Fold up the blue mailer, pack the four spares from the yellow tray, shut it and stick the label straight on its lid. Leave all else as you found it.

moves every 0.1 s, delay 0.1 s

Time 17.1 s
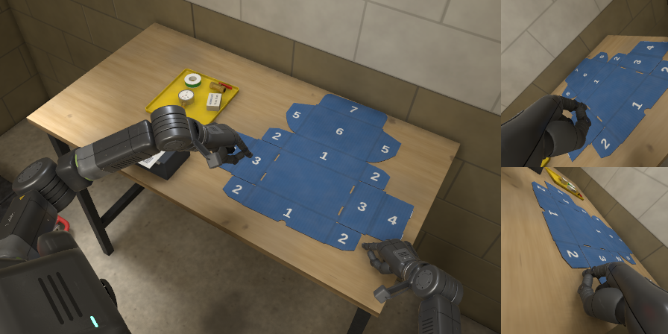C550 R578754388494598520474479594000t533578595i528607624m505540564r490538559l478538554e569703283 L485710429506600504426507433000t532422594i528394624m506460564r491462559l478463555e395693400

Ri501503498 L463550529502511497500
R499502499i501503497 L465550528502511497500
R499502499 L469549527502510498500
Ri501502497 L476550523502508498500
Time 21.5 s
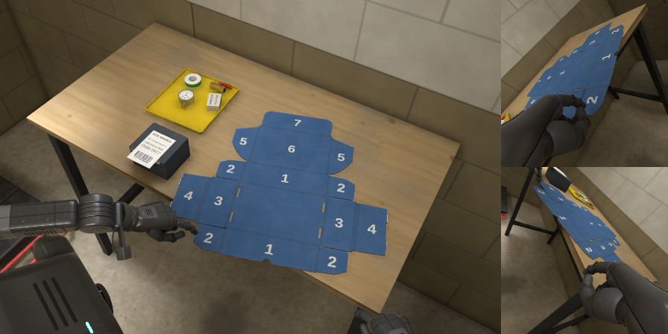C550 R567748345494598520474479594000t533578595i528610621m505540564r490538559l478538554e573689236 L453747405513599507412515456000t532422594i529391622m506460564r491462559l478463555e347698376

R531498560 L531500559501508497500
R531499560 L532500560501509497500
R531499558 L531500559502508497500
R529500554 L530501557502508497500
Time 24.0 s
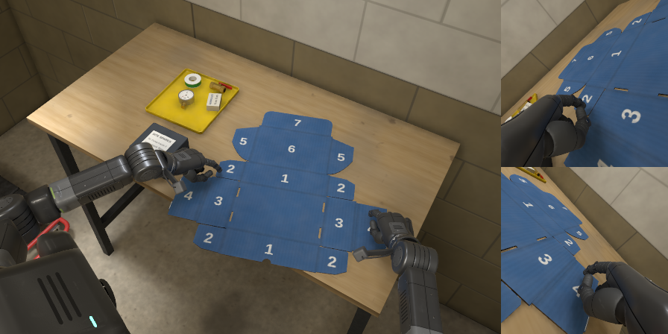C550 R579751409502597526505474597000t533578595i528610621m505540564r490538559l478538554e565701297 L465750449511599511433515427000t532422594i529391622m506460564r491462559l478463555e374709389

R486506534503513499500 L494511500500489501500
R490512521502509499500 L498513498
R494513508 L503509494
R496510500 L506503490
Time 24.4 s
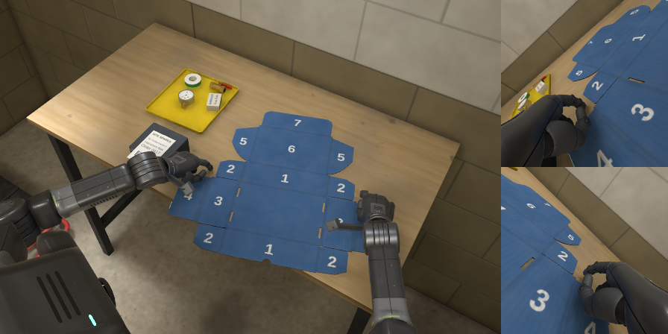C550 R573754423507596528522471593000t533578595i528610621m505540564r490538559l478538554e556702310 L461753450508599512448514416000t532422594i529391622m506460564r491462559l478463555e374711387

R495506495500501500500 L506501489
R493502493 L505500491
R493500491 L503500494
R496499489 L503500495
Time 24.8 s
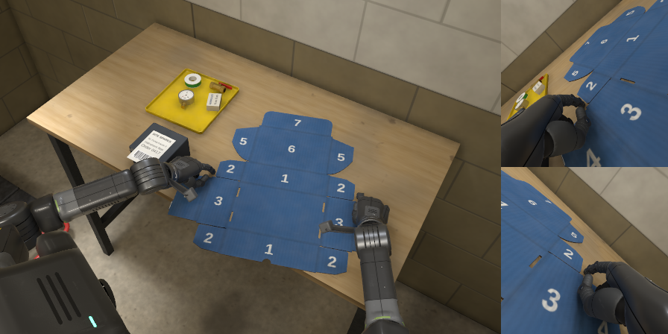C550 R571756423507596528524471593000t533578595i528611621m505540564r490538559l478538554e555704309 L463754447508599513448515416000t532422594i528388621m506460564r491462559l478463555e375713387

R500499484500499500500i501498501 L505500494499501500500i501503501
R503500478 L507500492499502500500
R506500472499498500500e518498474 L509500490499503500500i502504501
R507499468499496501500 L509501489500505500500
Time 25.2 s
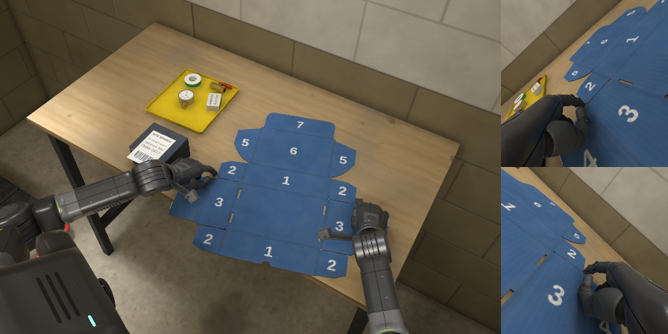C550 R571756417508595529523470593000t533578595i529611621m505540564r490538559l478538554e559705303 L465754445508599512447515416000t532422594i528389621m506460564r491462559l478463555e375713387

R509499465499494500500 L510501489500508500500
R509499463499493500500i500497501 L510501490500511500500
R510499462498491500500 L510501491500514500500
R511498462497489501500i500497501 L509501492501517499500
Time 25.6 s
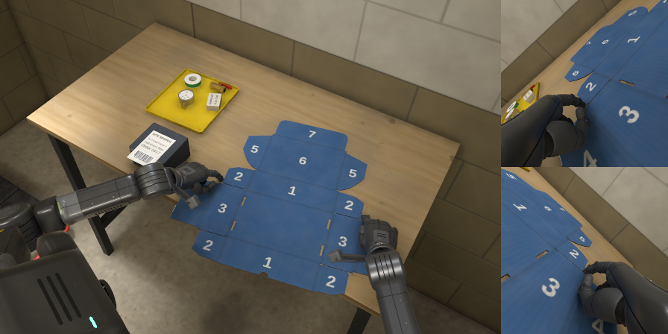C550 R574756404506596528517471594000t533578595i529611621m505540564r490538559l478538554e567704290 L469754442510599512440516422000t532422594i529390621m506460564r491462559l478463555e376714387

R511498463497487500500i500496501 L509502494501519499500
R511499465497486500500 L509502495501520499500i502503501
R511499469497485500500 L509501496500520499500
R510499474497486501500 L508501497500520499500
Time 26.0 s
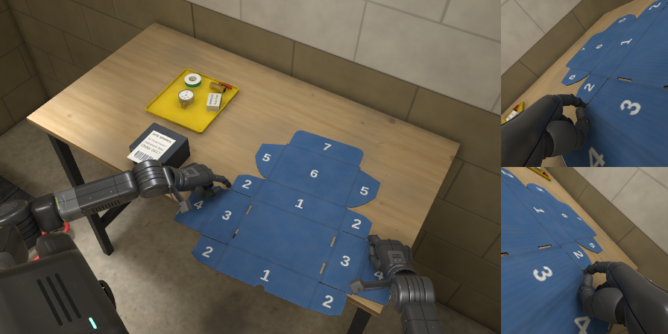C550 R578756390502597526501474597000t533578595i529610621m505540564r490538559l478538554e573698278 L472755440514598511424518438000t532422594i528390621m506460564r491462559l478463555e375712388

R507499479497488500500 L507501499501517499500
R505499484498490500500 L505501500501514499500i502503501
R504499491 L503501501500509500500i502502501
R506499497499496500500 L500500503500506501500
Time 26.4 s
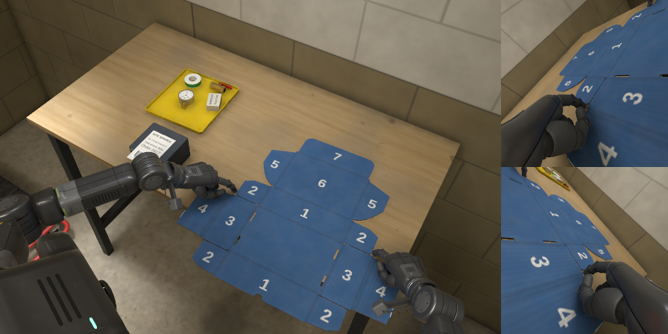C550 R582755381497597523485477596000t533578595i528610621m505540564r490538559l478538554e574698273 L475755439518598508412520457000t532422594i528392622m506460564r491462559l478463555e376709389

R511497502499497500500 L498499509500505501500
R515494505498495500500 L496496514500507500500i501500501
R514488508498494500500 L498490517500509500500
R510484509499493500500i500500501 L500485516501511500500i499500500e512491508
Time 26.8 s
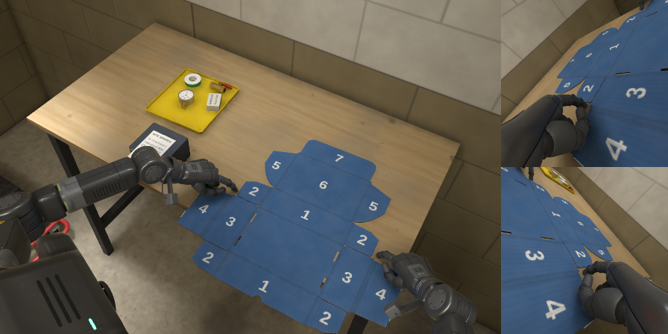C550 R585755381496598522480478596000t533578595i529608622m505540564r490538559l478538554e573699275 L475755442519598507409520464000t532422594i531392622m506460564r491462559l478463555e377708390

R504487506500495499500i500502500 L502486509i498499499e509492506
Ri500502499
R499498499 L499498499500501500500
R500498499500500500500 L499499499
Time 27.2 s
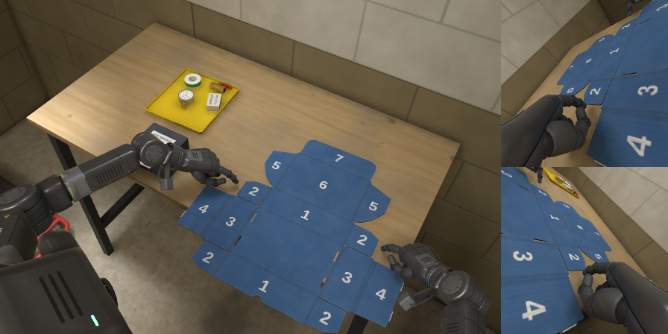C550 R588751384495598520473479594000t533578595i529609622m505540564r490538559l478538554e572698280 L475751447520598506406521473000t532422594i529391622m506460564r491462559l478463555e381706393

hold
hold
hold
hold
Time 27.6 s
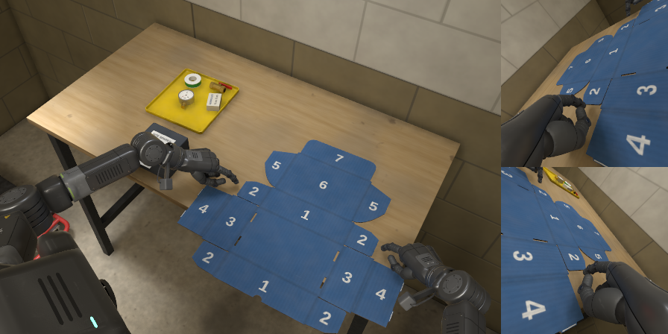C550 R588751384495598520473479594000t533578595i529610621m505540564r490538559l478538554e572698281 L475751447520598505406520474000t532422594i529391622m506460564r491462559l478463555e381706393

R499498499 L499497499
R499498498
R499498499
hold
hold
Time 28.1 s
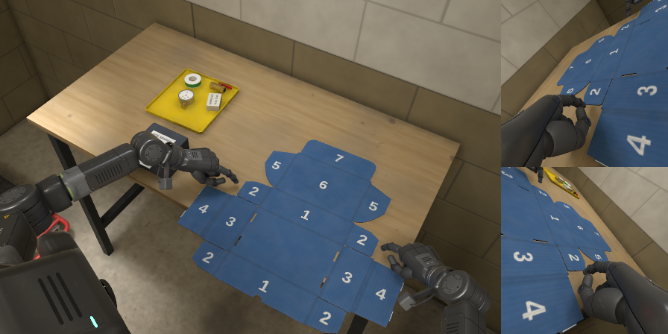C550 R588750384495598520473479594000t533578595i529610621m505540564r490538559l478538554e572698280 L475750447520598505406521474000t532422594i529391622m506460564r491462559l478463555e381706393

R498507499 L499507497
R496514500 L500514495500499500500
R493514501 L503515494
R492506504 L506507494
R491500504 L507502495
